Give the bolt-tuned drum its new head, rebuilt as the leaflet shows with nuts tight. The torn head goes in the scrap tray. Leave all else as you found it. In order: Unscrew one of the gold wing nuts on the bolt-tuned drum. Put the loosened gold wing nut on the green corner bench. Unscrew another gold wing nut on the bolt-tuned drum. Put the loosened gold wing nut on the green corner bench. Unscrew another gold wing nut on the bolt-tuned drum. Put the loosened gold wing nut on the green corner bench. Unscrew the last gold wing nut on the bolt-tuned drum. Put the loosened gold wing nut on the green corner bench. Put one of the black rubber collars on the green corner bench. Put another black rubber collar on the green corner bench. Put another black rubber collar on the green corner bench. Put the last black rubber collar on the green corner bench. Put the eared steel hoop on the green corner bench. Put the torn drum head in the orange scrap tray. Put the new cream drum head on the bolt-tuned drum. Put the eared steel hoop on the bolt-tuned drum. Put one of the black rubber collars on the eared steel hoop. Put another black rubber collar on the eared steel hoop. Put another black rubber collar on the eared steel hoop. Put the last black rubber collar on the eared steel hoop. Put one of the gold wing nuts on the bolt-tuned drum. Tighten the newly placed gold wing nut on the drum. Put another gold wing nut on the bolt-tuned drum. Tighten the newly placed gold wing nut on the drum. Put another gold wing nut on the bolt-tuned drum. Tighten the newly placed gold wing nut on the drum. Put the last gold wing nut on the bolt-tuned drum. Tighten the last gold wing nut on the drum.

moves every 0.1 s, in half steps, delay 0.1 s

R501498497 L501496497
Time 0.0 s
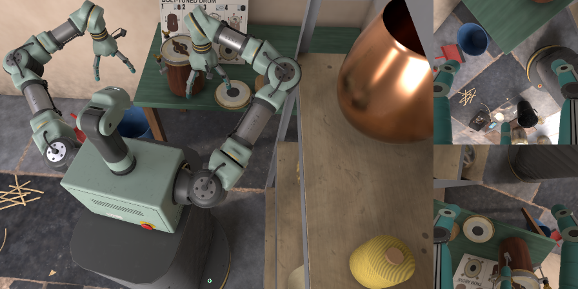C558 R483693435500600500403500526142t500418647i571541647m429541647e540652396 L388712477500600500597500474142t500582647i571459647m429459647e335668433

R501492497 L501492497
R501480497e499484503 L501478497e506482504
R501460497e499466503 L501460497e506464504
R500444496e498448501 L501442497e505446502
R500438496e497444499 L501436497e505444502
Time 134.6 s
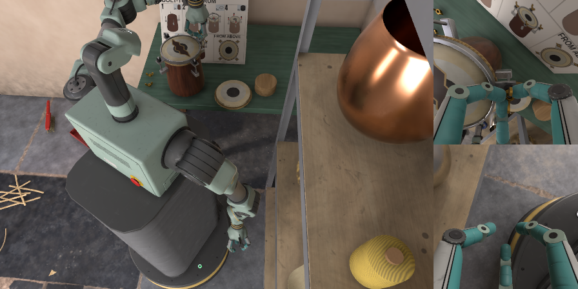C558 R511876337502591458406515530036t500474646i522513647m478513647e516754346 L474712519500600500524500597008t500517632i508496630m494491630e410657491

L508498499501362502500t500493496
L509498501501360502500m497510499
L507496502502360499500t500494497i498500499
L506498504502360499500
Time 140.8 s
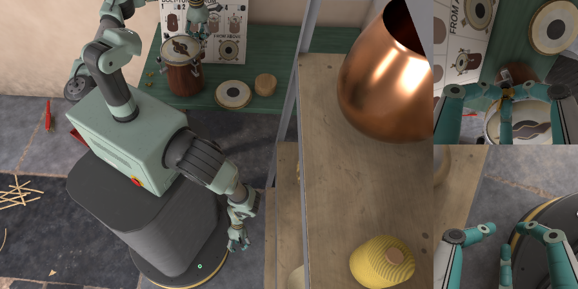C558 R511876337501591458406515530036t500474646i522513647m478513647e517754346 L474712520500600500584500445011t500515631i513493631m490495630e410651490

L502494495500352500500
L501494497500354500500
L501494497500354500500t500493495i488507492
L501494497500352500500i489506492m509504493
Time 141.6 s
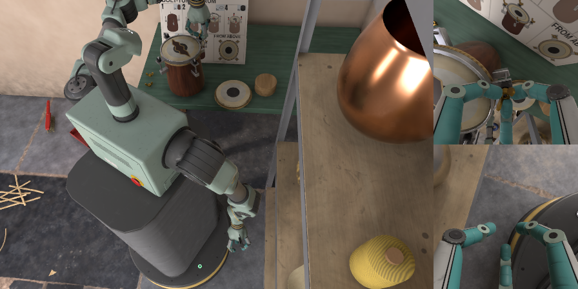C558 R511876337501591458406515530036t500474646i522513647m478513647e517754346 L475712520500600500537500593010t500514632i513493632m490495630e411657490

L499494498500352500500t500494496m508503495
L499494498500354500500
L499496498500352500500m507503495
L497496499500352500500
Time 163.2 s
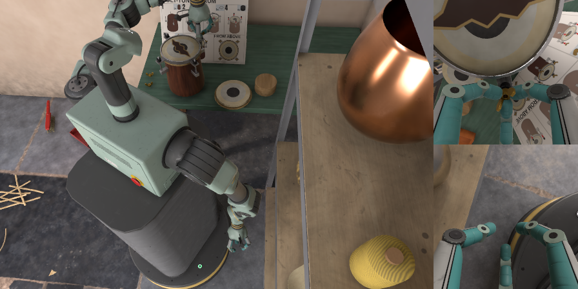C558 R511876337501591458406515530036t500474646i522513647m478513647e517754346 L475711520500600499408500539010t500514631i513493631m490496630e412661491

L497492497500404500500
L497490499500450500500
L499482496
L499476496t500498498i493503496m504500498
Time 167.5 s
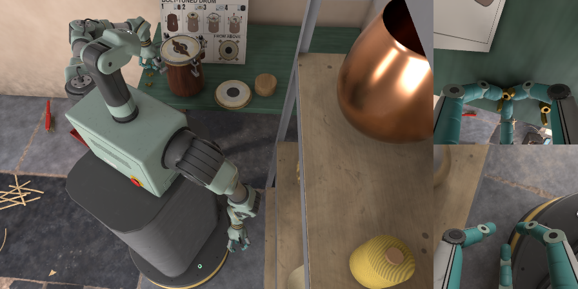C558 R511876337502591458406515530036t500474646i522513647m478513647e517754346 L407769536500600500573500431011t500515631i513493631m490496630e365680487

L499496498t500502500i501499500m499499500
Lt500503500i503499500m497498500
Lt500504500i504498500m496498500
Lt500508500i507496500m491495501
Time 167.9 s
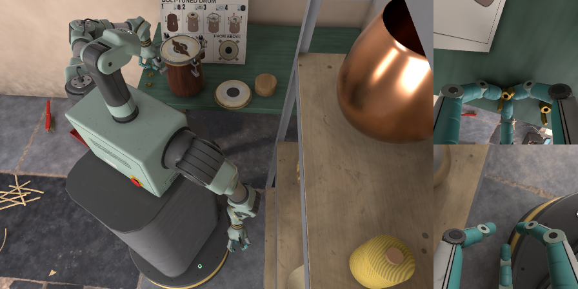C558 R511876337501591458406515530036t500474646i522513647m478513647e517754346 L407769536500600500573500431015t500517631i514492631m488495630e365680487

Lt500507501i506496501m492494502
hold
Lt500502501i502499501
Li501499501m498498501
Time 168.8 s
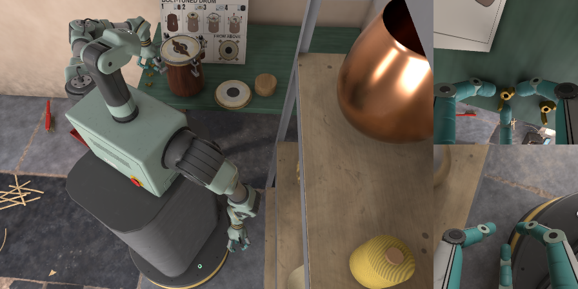C558 R511876337501591458406515530036t500474646i522513647m478513647e517754346 L407768536500600500573500431033t500525632i521487632m479488632e365679487

L500398496500480500500
L505378496500468500500
L508368493500460500500
L514366493500456500500
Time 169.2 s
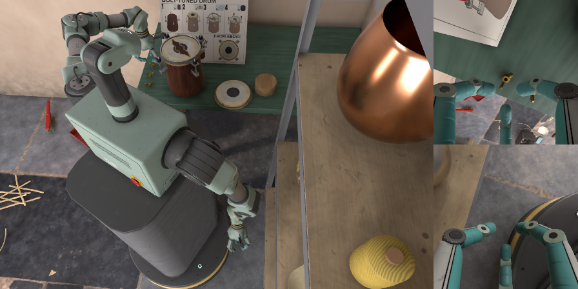C558 R511876337502591458406515530036t500474646i522513647m478513647e517754346 L408751536500600501581500441033t500525632i521487632m479488633e361670486

L519366489500456500500
L529366487500456500500
L540370481498456501500
L554376478498456501500
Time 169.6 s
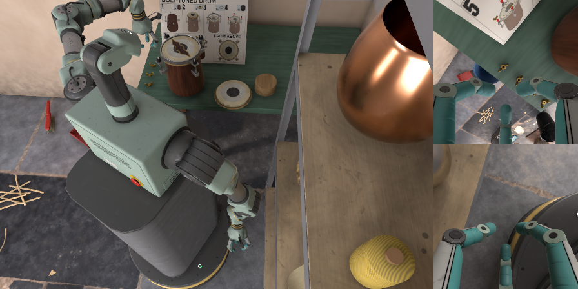C558 R511876337502591458406515530036t500474646i522513647m478513647e517754346 L411728535500600501593500464033t500525632i521487632m479488633e361660486

L568386471498456501500
L581400466500458500500
L592414462500458500500
L591444462500460500500
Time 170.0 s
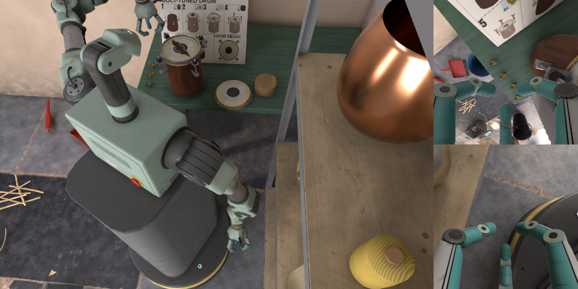C558 R511876337501591458406515530036t500474646i522513647m478513647e517754346 L423709530500600500600500490033t500525632i521487632m479488633e368651487

L581484466500464500500
L557520475500472500500
L531540485500482500500
L509536495
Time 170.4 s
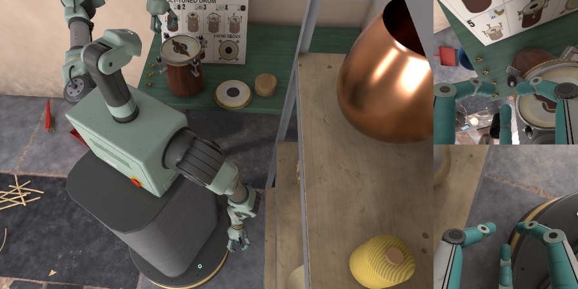C558 R511876337501591458406515530036t500474646i522513647m478513647e517754346 L437707525500600501599500511033t500525632i521487632m479488633e376652489

hold
hold
hold
hold
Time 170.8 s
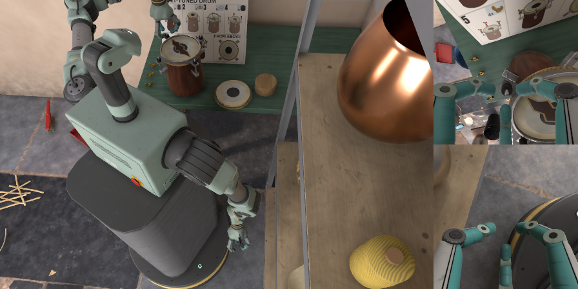C558 R511876337501591458406515530036t500474646i522513647m478513647e517754346 L437711525500600500599500513033t500525632i521487632m479488633e376653490

L500506496t500491500i493504500m507504500
L500514496t500498500i499501500m502501500
L500522496498502501500t500497499i496503498m504503498
L501520497t500497500i496503500m504503500
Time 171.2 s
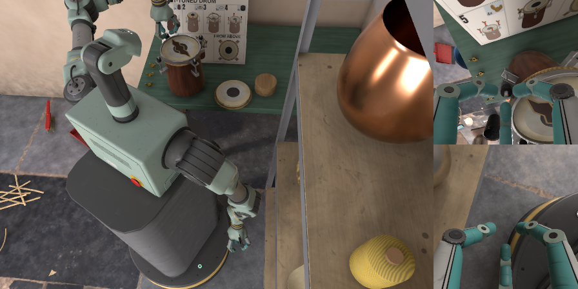C558 R511876337501591458406515530036t500474646i522513647m478513647e517754346 L437713525500600500599500513026t500521632i518489632m482490632e376655490

L501512497t500497500i496502500m504502500
Lt500497501i497502501m503502501
Lt500496500i497501500m503501500
Lt500499499i498501499m502501499
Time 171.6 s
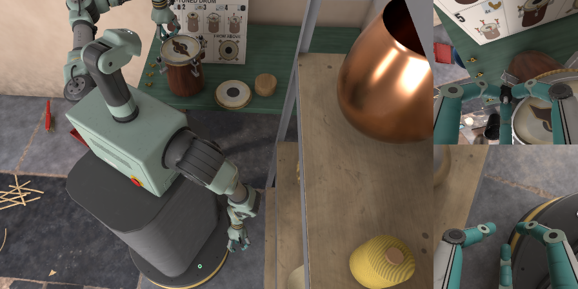C558 R511876337501591458406515530036t500474646i522513647m478513647e517754346 L437715525500600500599500512017t500517633i514492632m486492633e376656490

L499492498t500497498i495503497m505503497
L499484498t500497498i494504496m506504496
L499474498
L499468496t500496498
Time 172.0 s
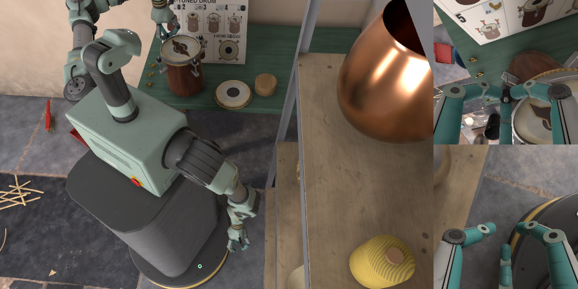C558 R511876337501591458406515530036t500474646i522513647m478513647e517754346 L437713525500600500599500512013t500516632i512494631m488493632e376655490

L499466496i495502498
L500470496
L501480497
L501488497
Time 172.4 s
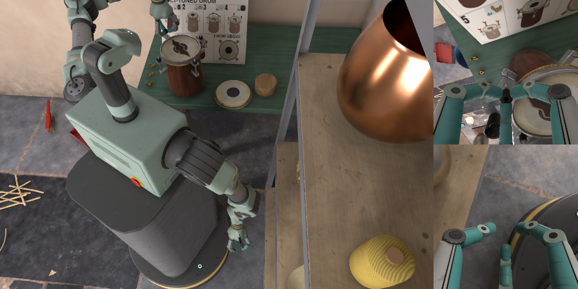C558 R511876337501591458406515530036t500474646i522513647m478513647e517754346 L437708525500600500599500512013t500515632i512493632m487493632e376652489

hold
hold
hold
L485490482500494500500
L469482462502488499500
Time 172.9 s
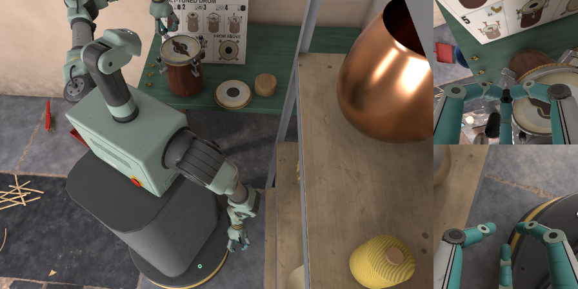C558 R511876337501591458406515530036t500474646i522513647m478513647e517754346 L437708524500600499599500513013t500515632i512493632m487493632e376652489

L447478436502480499500
L431482417500476500500
L420492404500472500500
L417506403500470500500
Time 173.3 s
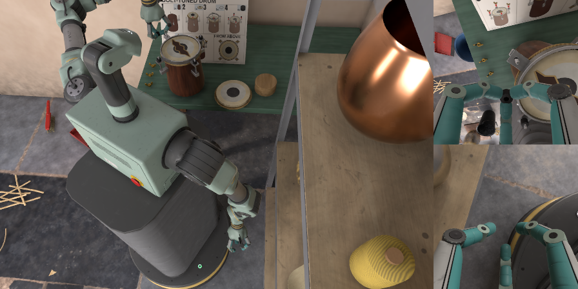C558 R511876337502591458406515530036t500474646i522513647m478513647e517754346 L426705512500600500597500526013t500515632i512493632m487493632e361652485

L424534411500470500500
L435564422498470501500
L451594441498472501500e442546475
L465610457498472501500
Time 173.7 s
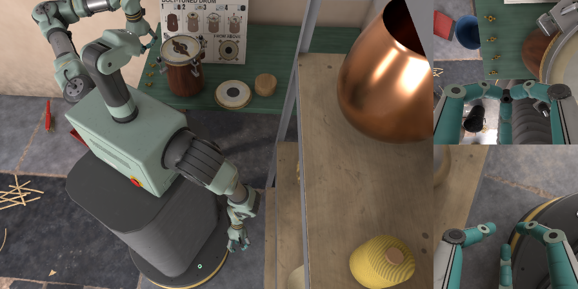C558 R511876337502591458406515530036t500474646i522513647m478513647e517754346 L414715498500600501590500543013t500515632i512493632m487493632e347659479

L479620472498472501500
L486626480498470501500
L493628488500470500500
L497626492502470499500
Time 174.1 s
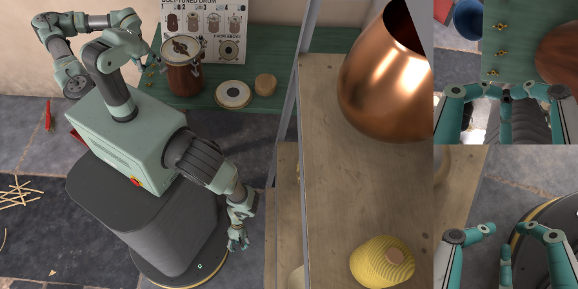C558 R510876337501591458406515530036t500474646i522513647m478513647e516754347 L411737494499600500581501558013t500515632i512493632m487493632e344668478

L500624496502472499500
L499618498502474499500
L499606498500478500500
L499590498500484500500e518534508
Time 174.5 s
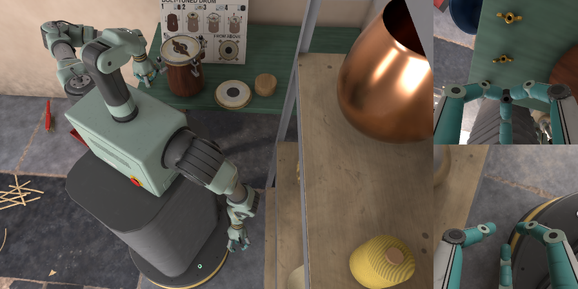C558 R511876337501591458406515530036t500474646i522513647m478513647e516754347 L411759494499600500571501571013t500515632i512493632m487493632e347677479

L501566497
L501546497502496499500
L501524497
hold
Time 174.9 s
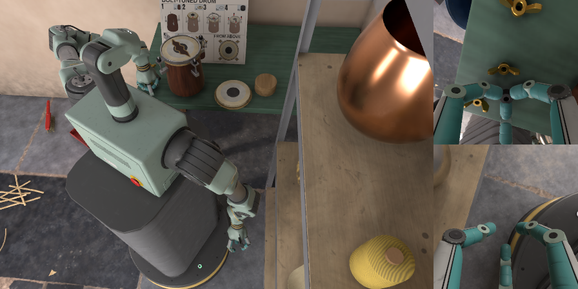C558 R511876337501591458406515530036t500474646i522513647m478513647e516754346 L411769494499600500568501574013t500515632i512493632m487493632e349680480

Li495503496
hold
hold
Lt500499500i497501499m503502499
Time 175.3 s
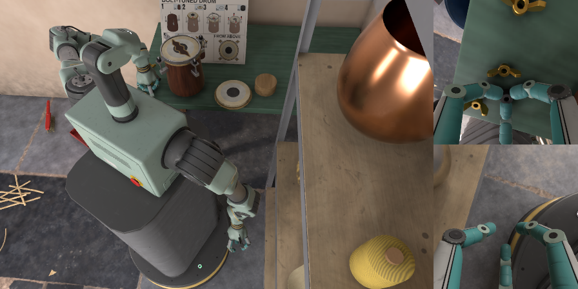C558 R511876337502591458406515530036t500474646i522513647m478513647e516754346 L411769494499600500568500574013t500515632i512494631m487493632e349681480

Lt500499500i500500501m501500500
Lt500502500i501499500m499499500
Lt500503500i502498500m498499500
Lt500504499i503498499m496498499
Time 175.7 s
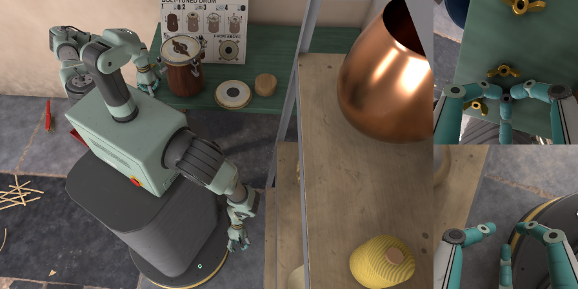C558 R511876337501591458406515530036t500474646i522513647m478513647e516754346 L411769494499600500568500574016t500517632i513493632m486492632e349681480

Lt500508500i508495500m492495500
Lt500506500
Lt500504501
L501496497
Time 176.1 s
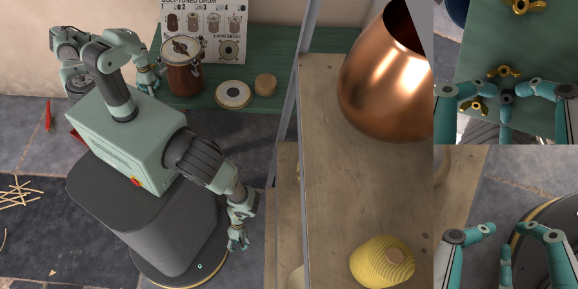C558 R511876337501591458406515530036t500474646i522513647m478513647e516754346 L411769494499600500568500574032t500524632i520488632m479488632e349681480

Li501499501
L501482497
L499458498
L499426498
L499394498
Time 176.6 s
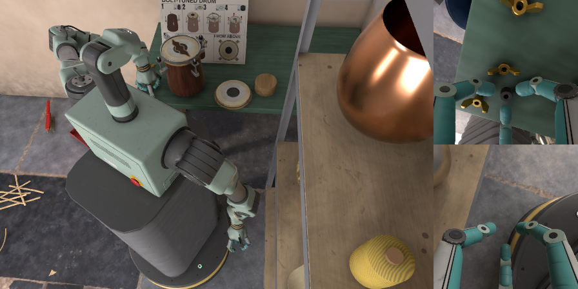C558 R511876337501591458406515530036t500474646i522513647m478513647e516754346 L411765494499600500568500574034t500525633i522487633m478488632e347678479

L501374497
L501362497
L505360496
L509360497
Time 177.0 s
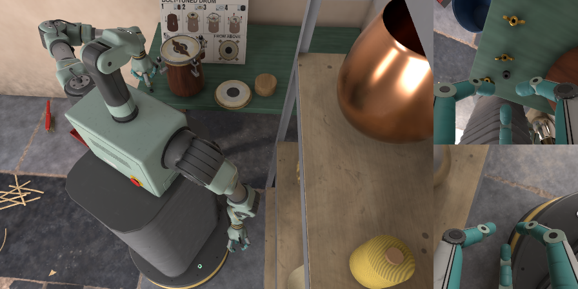C558 R511876337502591458406515530036t500474646i522513647m478513647e516754346 L411744494500600501568500573034t500525633i522487633m478488632e344670478

L521362492e511446507
L533366490e529442515
L555374486500494500500
L575388483498486501500
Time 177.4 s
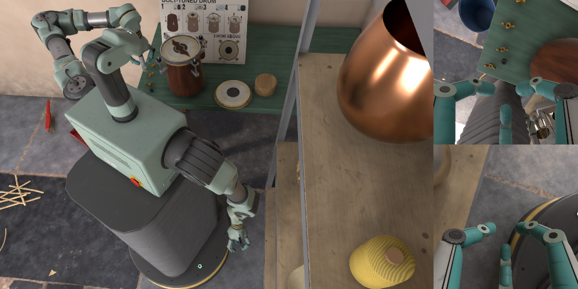C558 R511876337501591458406515530036t500474646i522513647m478513647e516754346 L415721494500600501568500573034t500525633i522487633m478488632e347661479

L598410477498480501500
L614436475498478501500
L626462471500478500500
L632484471500476500500
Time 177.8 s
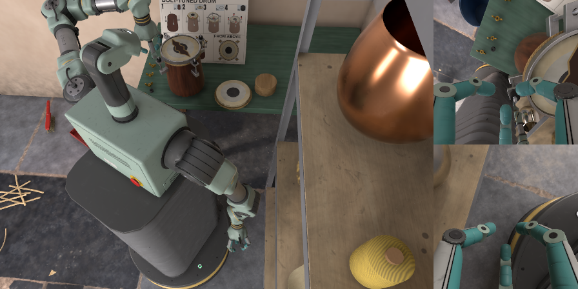C558 R511876337501591458406515530036t500474646i522513647m478513647e517754346 L432706490500600500559500581034t500525633i522487633m478488632e365654487

L633496468500476500500
L636502469500476500500
L626504471502478499500
L612508474502480499500
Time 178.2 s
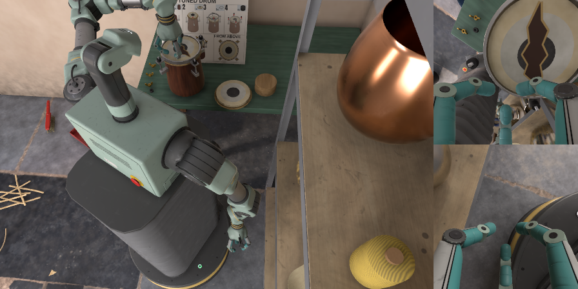C558 R511876337501591458406515530036t500474646i522513647m478513647e517754346 L455705486499600500547501588034t500525633i522487633m478488632e389653491

L584516480501484497500
L551528488
L521530494499496498500
hold
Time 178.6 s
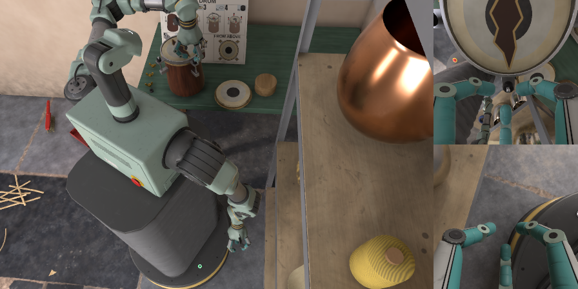C558 R511876337501591458406515530036t500474646i522513647m478513647e517754346 L469709482499600500539500592034t500525633i522487633m478488632e400656492

hold
hold
hold
L499506496t500495500i496502500m503502500
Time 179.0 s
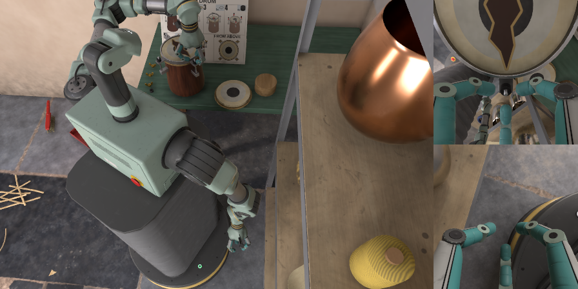C558 R511876337501591458406515530036t500474646i522513647m478513647e517754346 L470711482500600500539500592034t500525633i522487633m478488632e400657492

L498514494i491505500m509505500
L498522494t500495500i495503500
L499522496t500497500i495503499m504502500
Lt500497500i497502500m503502500
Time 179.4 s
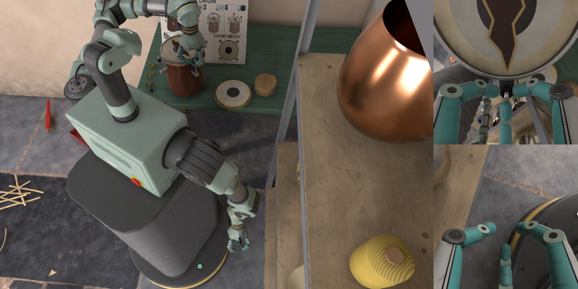C558 R511876337501591458406515530036t500474646i522513647m478513647e517754346 L470714482500600500539500592020t500519633i515491633m486492632e400659492

Lt500497500i497502500
Lt500496500
Lt500498499i497502498m503502499
L499492498t500498498i495503497m505503497
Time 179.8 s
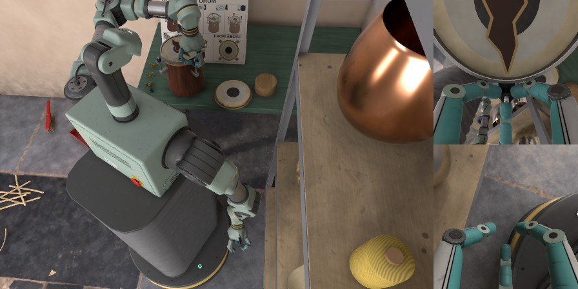C558 R511876337501591458406515530036t500474646i522513647m478513647e517754346 L470715482500600500539500592015t500516633i513492633m487493633e400659492

L499484498
L499474498t500497498i495503497m505503497
L499468498m504502498
L499468498
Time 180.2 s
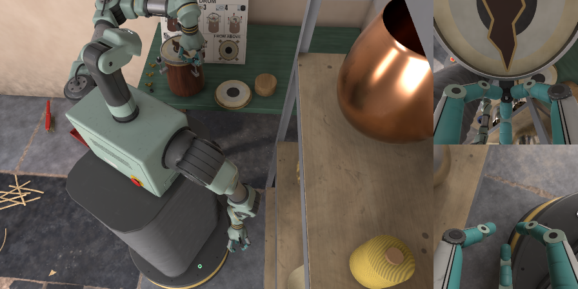C558 R511876337501591458406515530036t500474646i522513647m478513647e517754346 L470712482500600500539500592013t500516632i512493632m488494632e400657492

L499470498
hold
hold
hold
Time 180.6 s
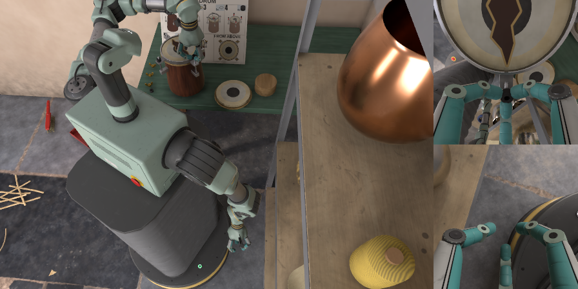C558 R511876337501591458406515530036t500474646i522513647m478513647e517754346 L470708482500600500539500592013t500516632i512493632m488494632e401655492

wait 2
L479490508
L458482520
L428480537i497503498
L407484549
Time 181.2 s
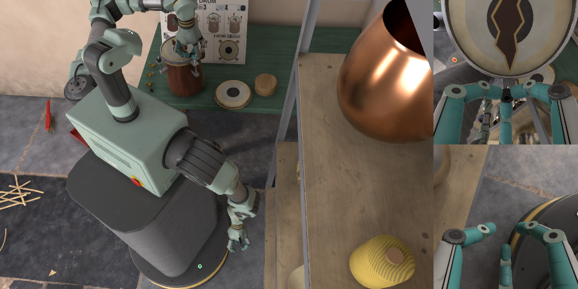C558 R511876337501591458406515530036t500474646i522513647m478513647e517754346 L464706485500600500539500592013t500516632i512493632m488494632e395654492

L393490556
L388492560
L388494560
L388498560
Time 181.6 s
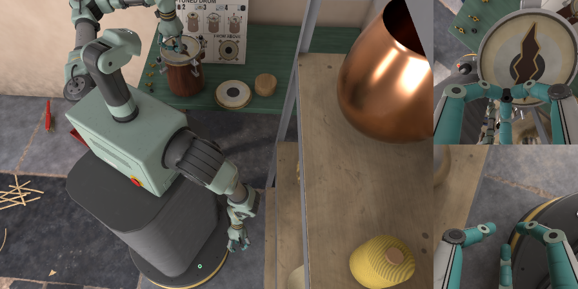C558 R511876337501591458406515530036t500474646i522513647m478513647e517754346 L445705495500600500539500592013t500516632i512494632m489494632e376653490

L389508558
L391524557
L400546552
L411568548
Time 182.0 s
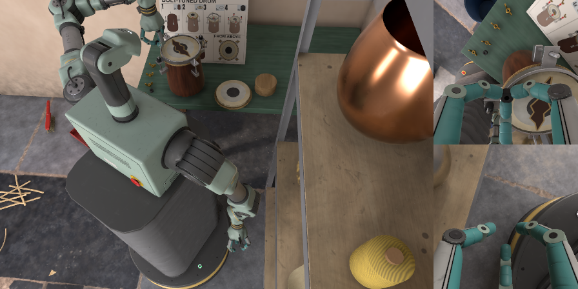C558 R511876337501591458406515530036t500474646i522513647m478513647e517754346 L426709506500600500539500592013t500516632i512494632m489494632e359656485

L428590537
L445604529
L464614518
L476620511
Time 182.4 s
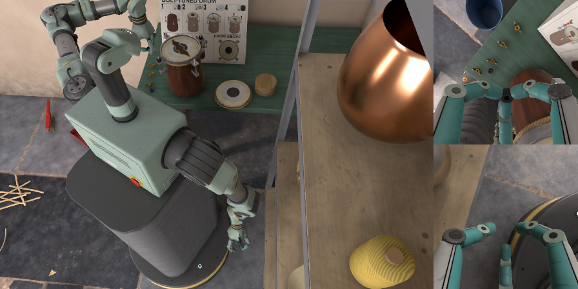C558 R511876337502591458406515530036t500474646i522513647m478513647e517754346 L415727512500600499539501592013t500516632i512494632m489494632e352665482

L489624504t500496498i495503497m504503497
L494624500
L499620496
L500616496
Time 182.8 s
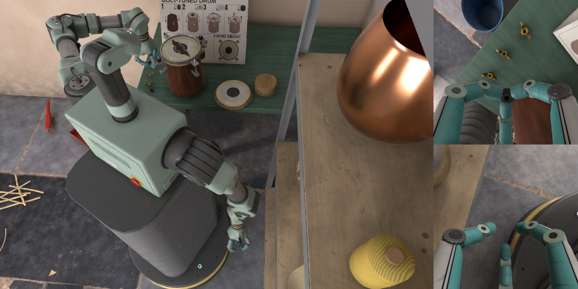C558 R511876337501591458406515530036t500474646i522513647m478513647e517754346 L413749513499600499539501592012t500516632i512493632m488494632e352674483

L501602497
L501588497e518538504
L501564497e517526505
L499546496
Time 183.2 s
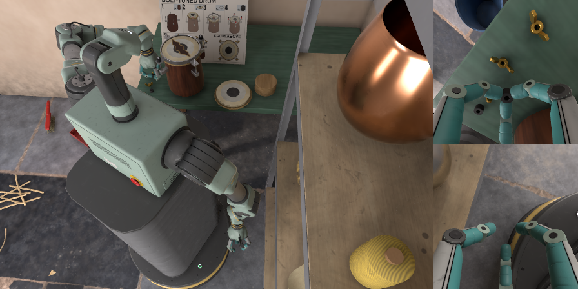C558 R511876337501591458406515530036t500474646i522513647m478513647e516754346 L414766513499600499539501592012t500516632i512493632m488494632e355681483

L501524497i496502498m503503498
hold
hold
Lt500497499i496503498
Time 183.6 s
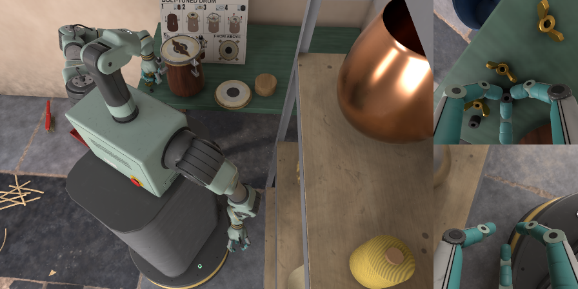C558 R511876337502591458406515530036t500474646i522513647m478513647e517754346 L414769513500600500539500592013t500516632i512493632m488494632e356682483

hold
Lt500498499i498502499m502502499
L499496498t500499500i499501500m501500500
Lt500501500i501500500m499500500
L499496498t500502500i502499500m498499500
Lt500503499i503498499m497498499
Lt500504499i504498499m496498499
Lt500507500i508495500m492495500
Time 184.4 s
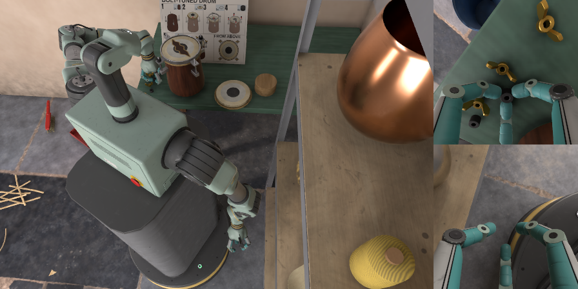C558 R511876337501591458406515530036t500474646i522513647m478513647e517754346 L414769513500600500539500592019t500520632i515491632m485492632e356682483

hold
hold
Lt500501500
hold
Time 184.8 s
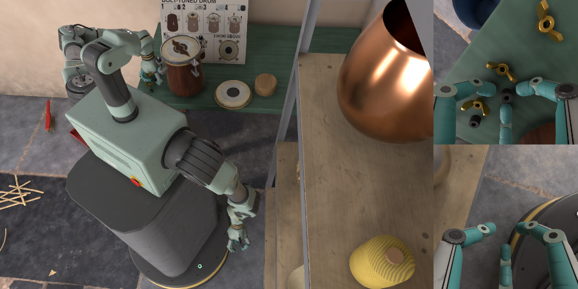C558 R511876337501591458406515530036t500474646i522513647m478513647e517754346 L413769513500600500539500592034t500525632i521487633m478488632e356682483

Lm500499500
L501492497
L501472497
L501444497
L499408498
L499382498
